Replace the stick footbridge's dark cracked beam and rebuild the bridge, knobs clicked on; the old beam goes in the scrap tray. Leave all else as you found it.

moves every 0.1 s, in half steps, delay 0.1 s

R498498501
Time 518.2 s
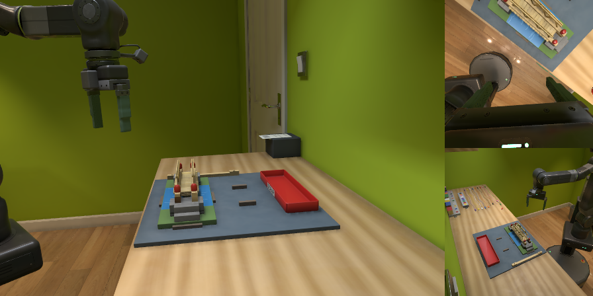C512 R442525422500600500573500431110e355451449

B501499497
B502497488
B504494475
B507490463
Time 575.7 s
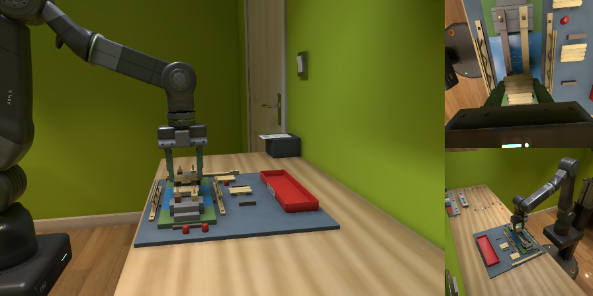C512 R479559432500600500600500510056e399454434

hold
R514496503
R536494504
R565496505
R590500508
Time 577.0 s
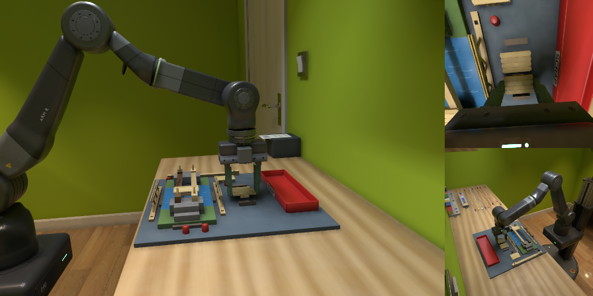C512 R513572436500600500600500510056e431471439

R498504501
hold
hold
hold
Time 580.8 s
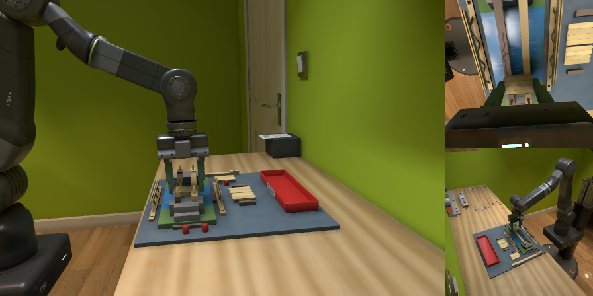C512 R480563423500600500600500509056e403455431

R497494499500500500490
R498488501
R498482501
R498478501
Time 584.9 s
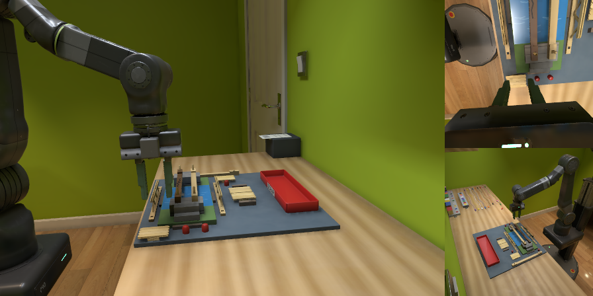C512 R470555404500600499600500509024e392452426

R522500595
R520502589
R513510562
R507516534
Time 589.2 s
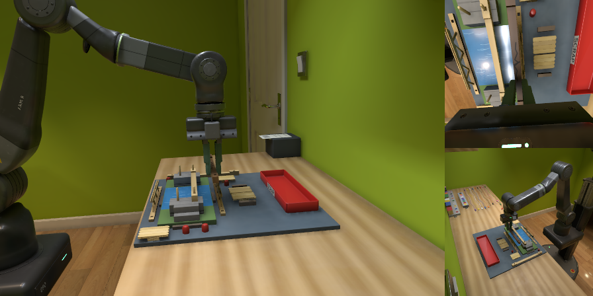C512 R501554429500600499600500509012e418462435

R598500511
R598502511
R600504511
R597508510
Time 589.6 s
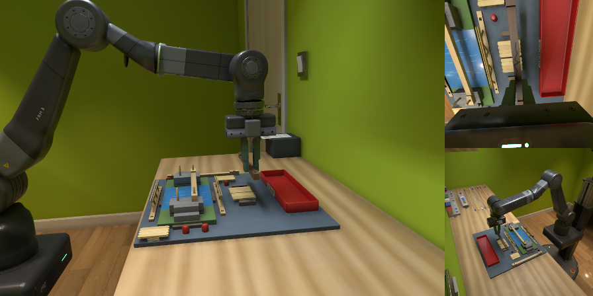C512 R521555431500600499600500509012e432471436

R588522509
R575534508
R544536506
R513532501
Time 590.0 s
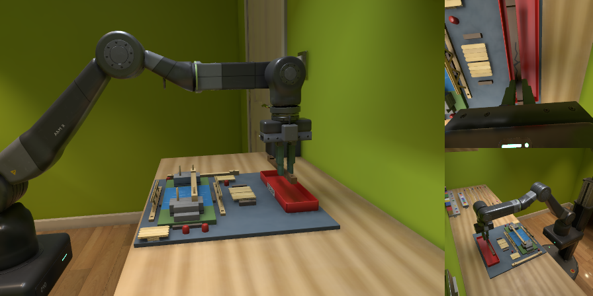C512 R542561433500600499600500509012e451490438

R498516501
hold
R498500501
hold
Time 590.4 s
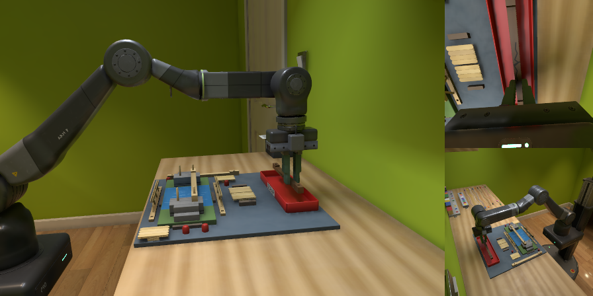C512 R543564433500600500600500509012e451490438

R497500499
R497510499
R498522501
R498530501
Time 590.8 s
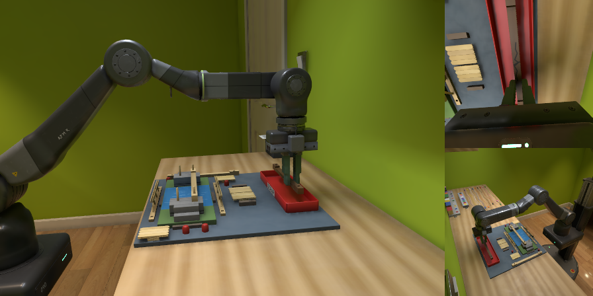C512 R543566433500600500600500509012e451491439

R498530501
R498522501
R498512501500500500513
hold
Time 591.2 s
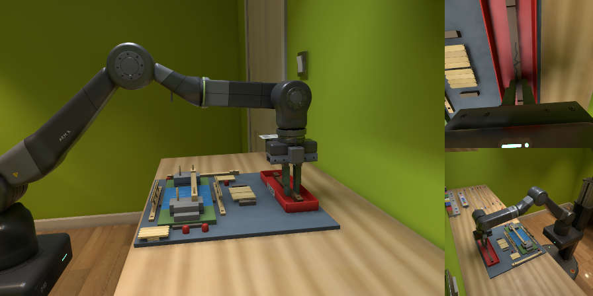C512 R543572433500600500600500509012e452492439

hold
hold
hold
hold
R497480499
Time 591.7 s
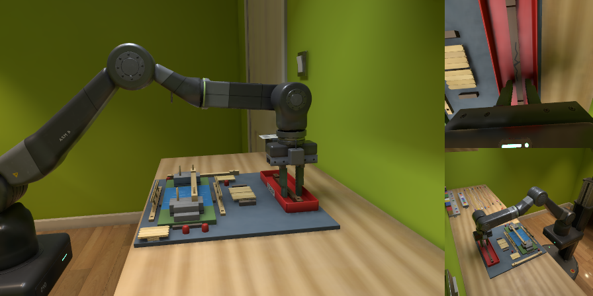C512 R543572433500600500600500509025e452492439

R498458501
R494428502500502500500
R487412510500508500500
R461428531500528500500
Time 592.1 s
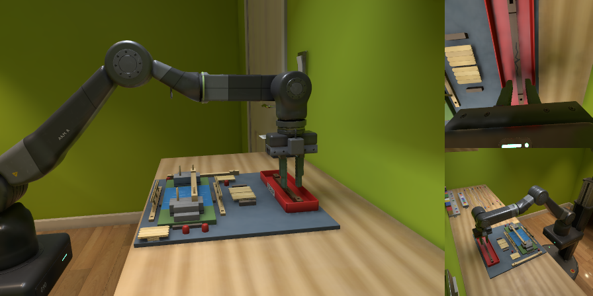C512 R542561434500600500600500508025e449488439

R436458555500548500500
R422480567500558500500
R418492569500560500500
R416500569500562500500
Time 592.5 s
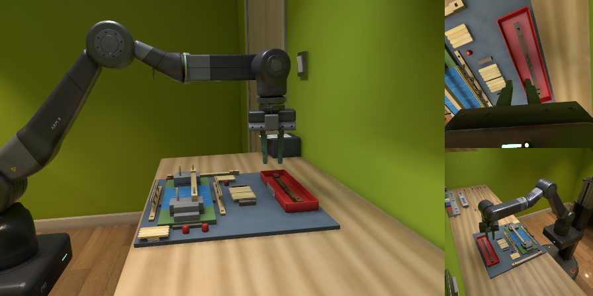C512 R528553446500600499596500472025e435475444

R417500571502564499500
R417498571503562501500
R416498569501562502500
R416500569501562502500
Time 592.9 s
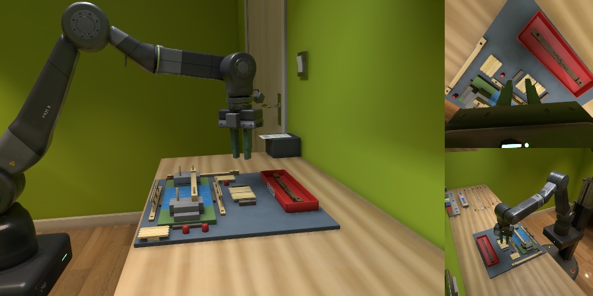C512 R510553461500600500573500431025e421466448

R419502570502562499500
R419506570502564499500
R420514568501562502500
R429534558501552502500
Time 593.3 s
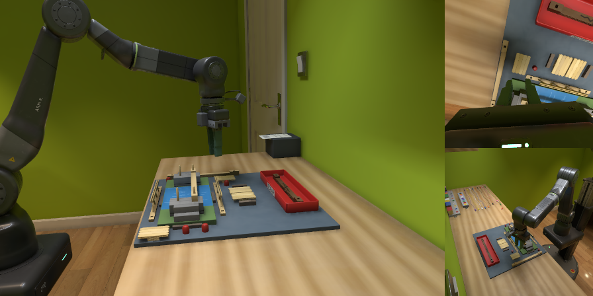C512 R492555477501600500533500406025e409460452

R445552545503542501500
R468552526503524501500
R489542509500508500500
R499522498
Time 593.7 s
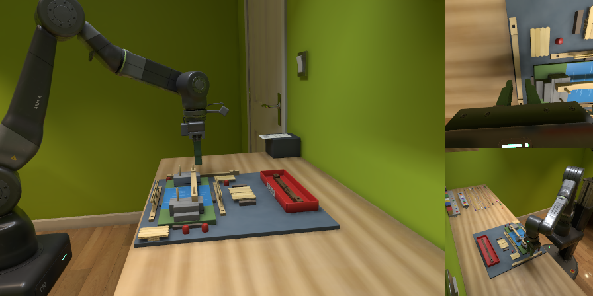C512 R483565486500600500508500400025e408461456

hold
hold
R497498499
hold
hold
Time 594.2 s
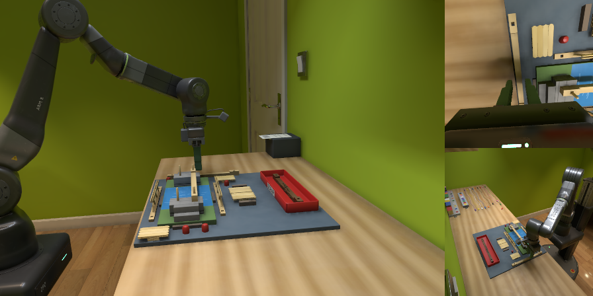C512 R483567486500600500508500400025e408461456

hold
R498498496
hold
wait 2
R497508499
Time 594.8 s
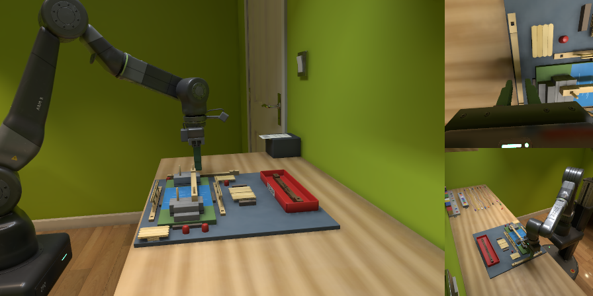C512 R483567485500600500508500400025e408461456

R497518499500498500500
R499524498
R499524498
R497518499
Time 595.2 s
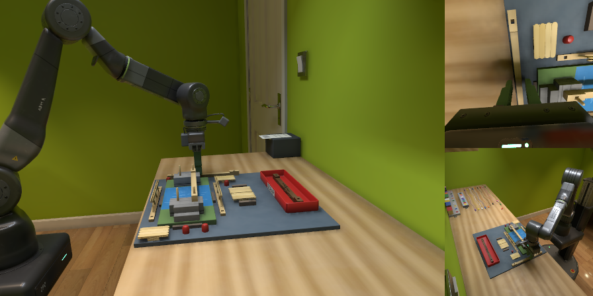C512 R483571485500600500509500400025e410462457

R497510499
hold
hold
R499498498500500500475
hold
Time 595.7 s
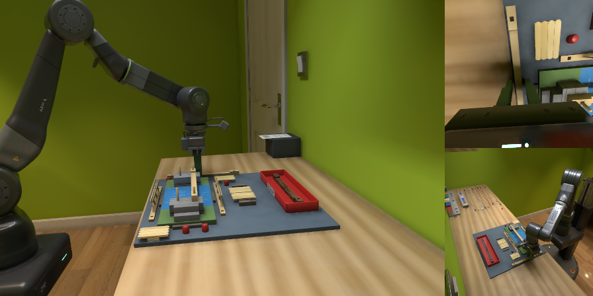C512 R483573485500600500509500400025e411463458

hold
hold
hold
hold
R497480497502498499500
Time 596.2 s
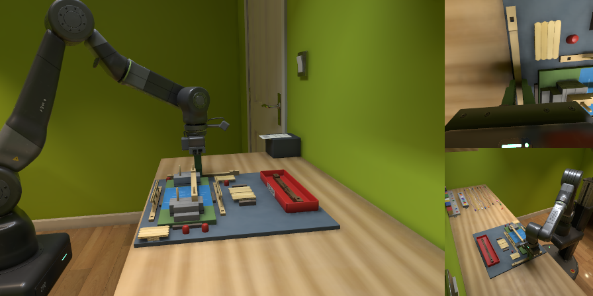C512 R483573485500600500509500400012e411463458

R498458494502496499500
R496432484500488500500
R495422472498478501500
R493434462500468500500
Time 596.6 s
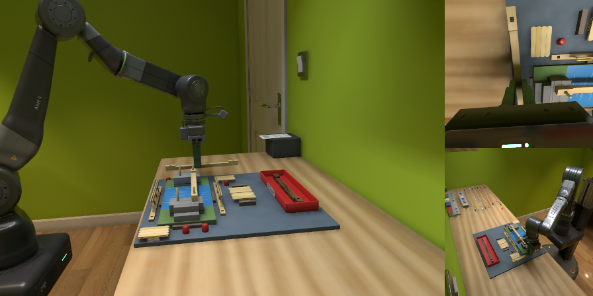C512 R482560482500600500518500402012e405459453

R491458458500464500500
R491478456500464500500
R493488457500464500500
R493494457500464500500
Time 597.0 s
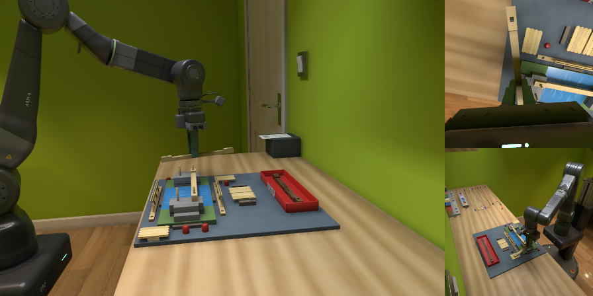C512 R481554473500600501545501410012e401456447

R491498456498464501500
R491500456498464501500
R493500457500462500500
R493498457499462498500
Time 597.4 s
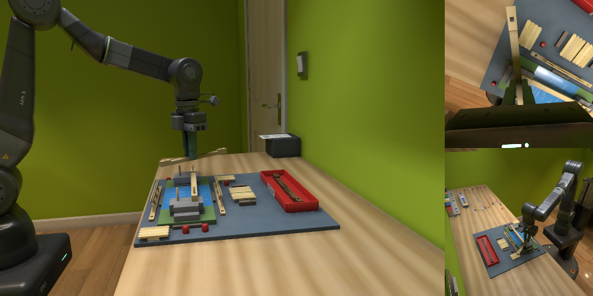C512 R479554464499600500568501427012e399455443

R491498458499464498500
R491500456500464500500
R492498456500464500500
R493498457500464500500
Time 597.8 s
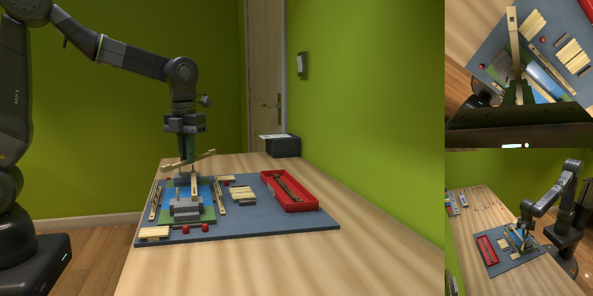C512 R478554454500600500586500448012e397453440

R491500458500464500500
R491500458500464500500
R491498458497464499500
R491498458497464499500
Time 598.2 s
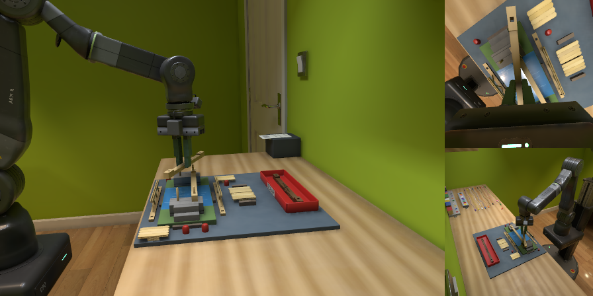C512 R476554445500600500597500474012e395453437

R493500457500462500500
R493500457500464500500
R492502460500466500500
R494502470500474500500
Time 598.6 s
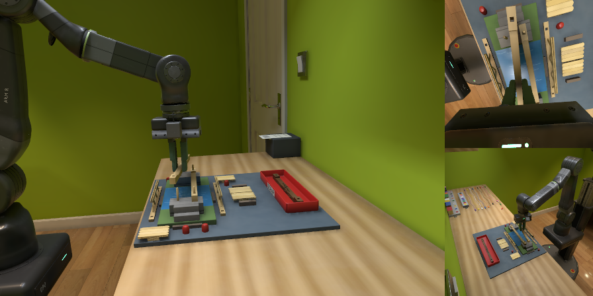C512 R475555436500600500600500501012e394452434

R496502480500482500500
hold
R498500496
hold
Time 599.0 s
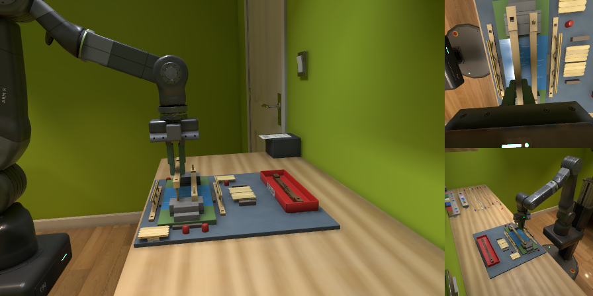C512 R475555433500600500600500509012e393452433

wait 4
R498500501
R498502501499500498500
R498504501
R498506501
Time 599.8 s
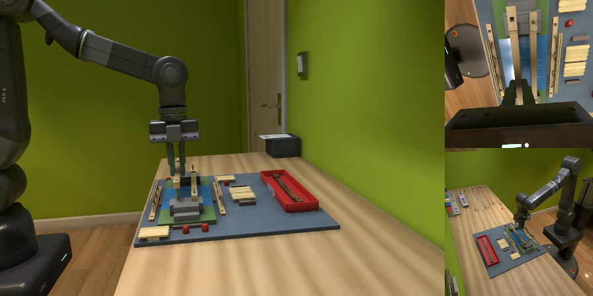C512 R475556433500600500600500509012e393452433

R498508501
R498508501
hold
hold
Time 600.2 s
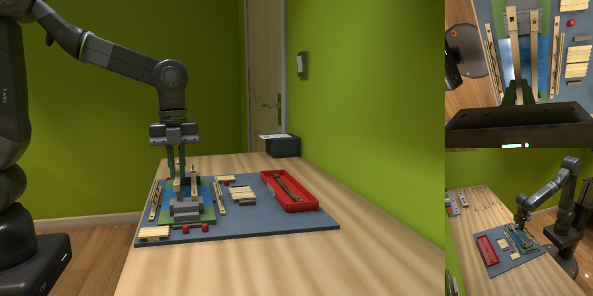C512 R474557433501600500600500509012e394452434

hold
R499510498
R499522498
R498526501
R498522501
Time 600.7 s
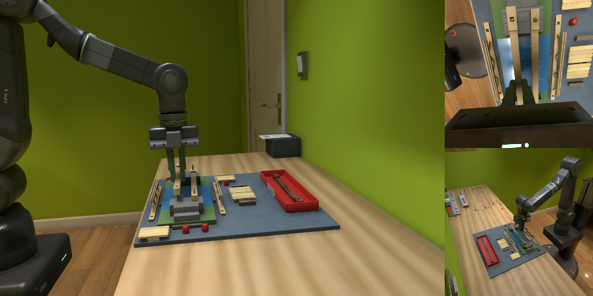C512 R475561433500600500600500509012e396453434

R497514499
R497508499500500500513
hold
hold
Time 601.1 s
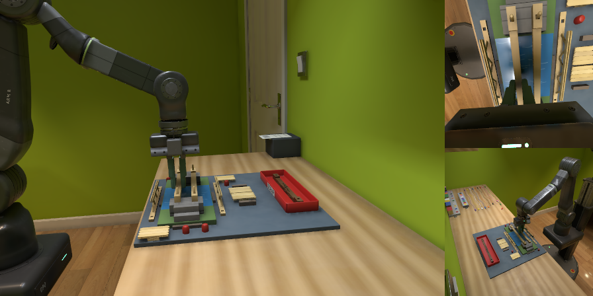C512 R474564433500600500600500509012e397453434

hold
hold
hold
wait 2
R500480500
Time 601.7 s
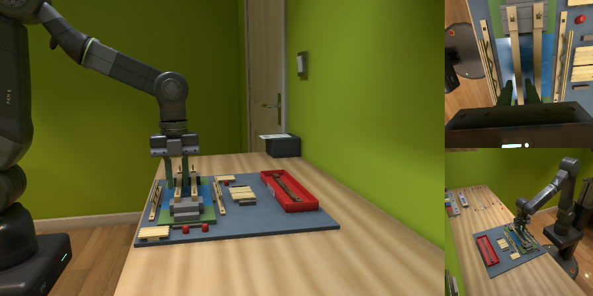C512 R474564433500600500600500509025e397453434

R498462494500500500540
R493456462500500500540
R486462426500500500540
R481478402500500500540
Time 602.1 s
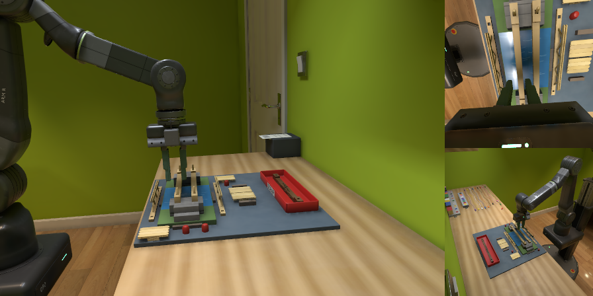C512 R473556425500600500600500509030e392452431

R480494394500500500539
R481500391
R480506394
R482532410
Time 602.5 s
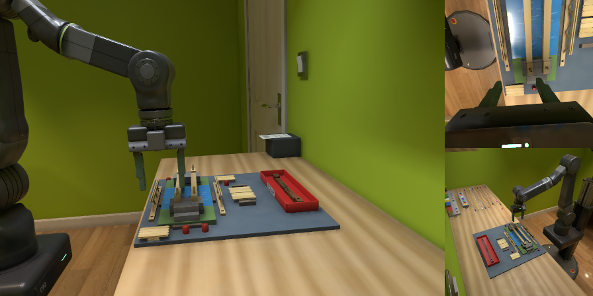C512 R469555402500600501600500509069e391451425

R487558432
R494560464
R498546490
R498524501
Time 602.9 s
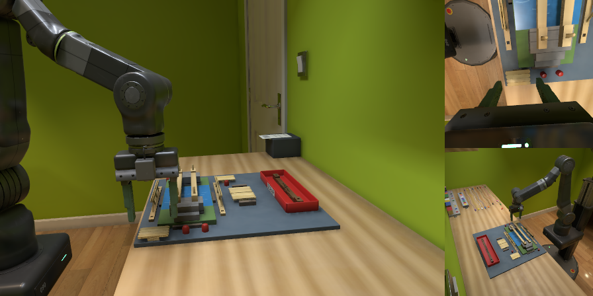C512 R467567392500600500600500509069e399454422

R499508503500498500500
hold
hold
R498498501
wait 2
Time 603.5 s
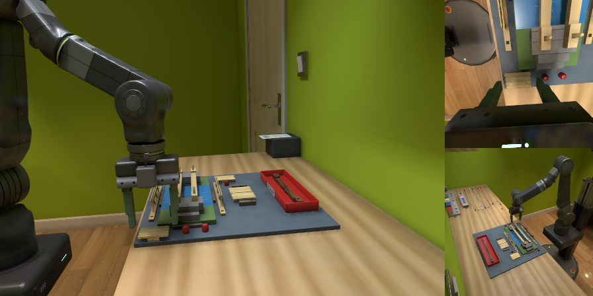C512 R467568392500600500599500510069e399454422

R499498503
hold
hold
hold
R497508499
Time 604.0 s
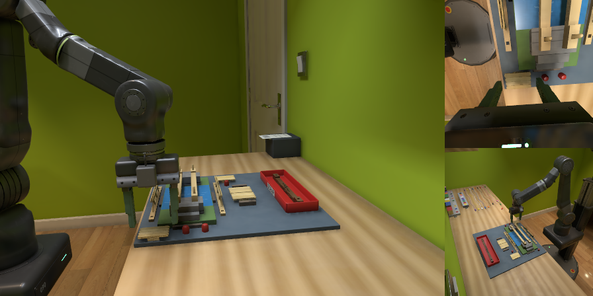C512 R467568393500600500599500510069e399454422

R496516500
R498520501
R498520501
R498516501
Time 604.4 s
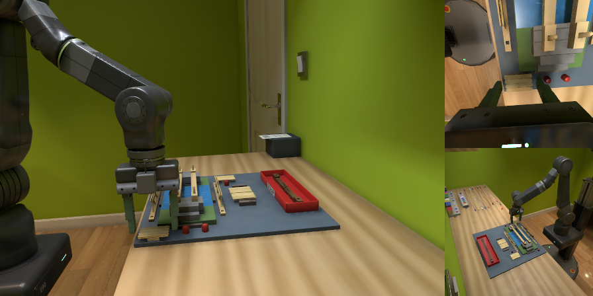C512 R467571393500600500599500510069e401454421

R498508501
R498502501
R498500501
R498500501500500500460
R498500501500500500460
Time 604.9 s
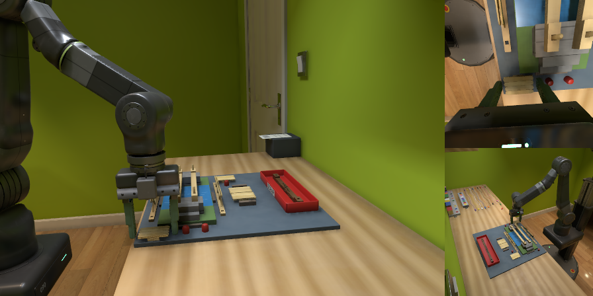C512 R467573393500600500599500510069e402455421

R500498500500500500460
R500498500500500500460
R498498501500500500490
R498500501500500500490
R498498501499500498490
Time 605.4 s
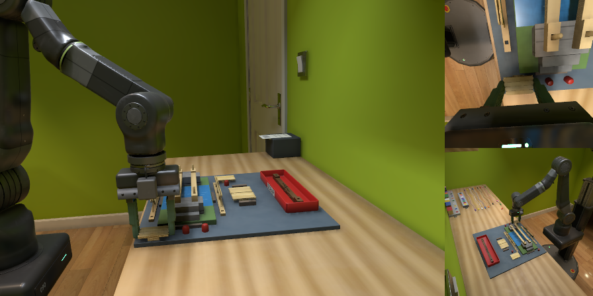C512 R467573392500600501599500510056e403455421

hold
hold
hold
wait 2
R498484501
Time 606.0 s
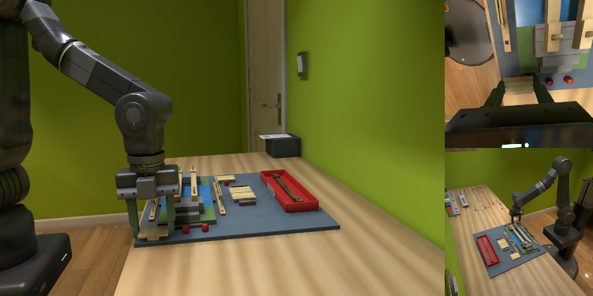C512 R467573392501600500599499510056e402455421

R499464503
R500436506
R504418516
R515426541
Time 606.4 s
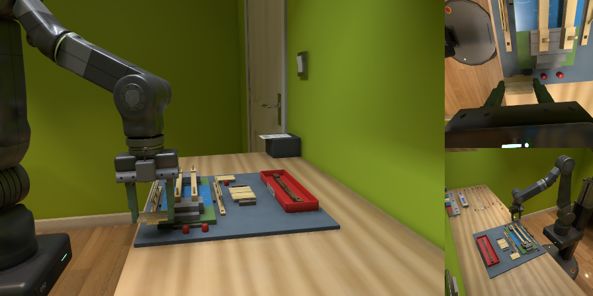C512 R468561394501600500599499510056e395452423

R528446567
R535470585501500502500
R538490591
R538506591
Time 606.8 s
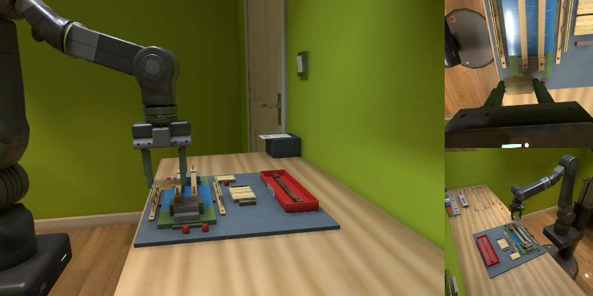C512 R475553411500600500600500510056e394452428

R534516581
R521526552
R507530521
R500520504
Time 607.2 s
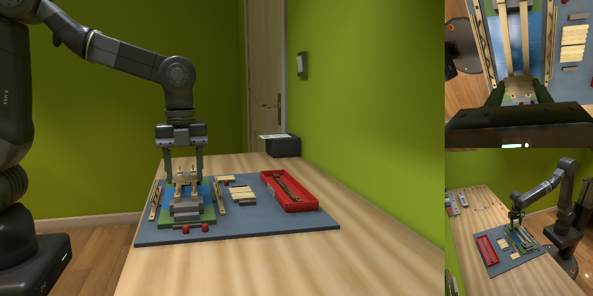C512 R480558423500600500600500510056e400454431

hold
hold
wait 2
R499502498
R499504498502500499500
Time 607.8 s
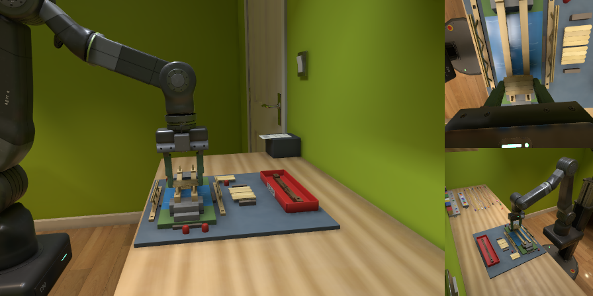C512 R480559423500600500600500510056e401454431

R497508499
R497508499
R497510499
R498510501
